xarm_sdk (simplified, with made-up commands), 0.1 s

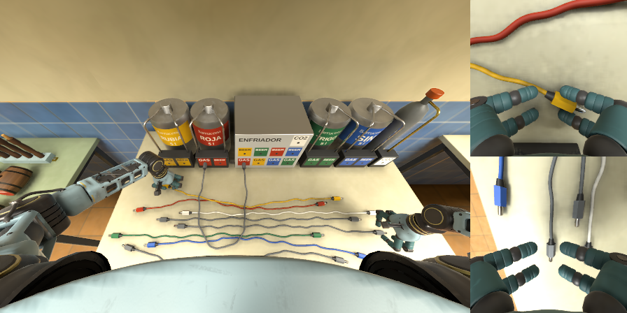R 218 -567 55, 0 0 -100, 100 -4 0, 27, tips 19 -21 109, 19 21 109, -19 21 109, -19 -21 109. L 432 312 -4, -1 0 -100, 0 100 0, 26, tips 19 21 109, 19 -21 108, -19 -21 109, -19 21 109. Base. Head 0 56. Camera 122 -2 716, 56 0 -83, 0 -100 0
right.set_servo_cartesian([217.9, -567.2, 54.7, -180.0, -0.2, 87.8])
right.set_gripper_position(202)
right.move_thumb(18.6, -21.3, 109.4)
right.move_index(18.6, 21.4, 109.0)
right.move_middle(-18.6, 21.1, 109.0)
right.move_ring(-18.6, -21.1, 109.1)
left.set_servo_cartesian([431.8, 312.1, -3.8, -180.0, -0.3, -180.0])
left.set_gripper_position(196)
left.move_thumb(18.6, 21.2, 109.1)
left.move_index(18.6, -20.7, 107.6)
left.move_middle(-18.6, -21.4, 109.1)
left.move_ring(-18.6, 20.9, 109.1)
base.move(0.0, 0.0, 0.0)
head.move(0.0, 56.0)

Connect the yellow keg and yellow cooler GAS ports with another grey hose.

right.set_servo_cartesian([218.4, -567.0, 55.0, -179.9, -0.1, 87.8])
right.set_gripper_position(200)
right.move_index(18.6, 21.8, 109.2)
right.move_middle(-18.6, 21.0, 109.1)
right.move_ring(-18.6, -21.8, 109.3)
left.set_servo_cartesian([419.3, 312.3, -6.1, -180.1, -0.2, -180.0])
left.set_gripper_position(200)
left.move_thumb(18.6, 21.0, 108.7)
left.move_index(18.6, -21.7, 110.6)
left.move_middle(-18.6, -21.3, 109.1)
left.move_ring(-18.6, 20.9, 109.2)
base.move(0.1, 0.0, 0.0)
